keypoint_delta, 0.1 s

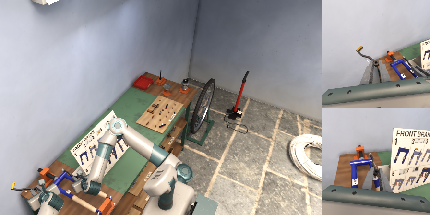R -413 1423 972, -53 57 63, 76 -2 66, 19. L -543 1249 770, -60 56 58, 69 0 72, 20. Base. Camera 1568, 4 66 75, 100 -6 0

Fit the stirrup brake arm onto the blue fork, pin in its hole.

R501504501503499502495500495 L500500500497500496503500503 B500500500
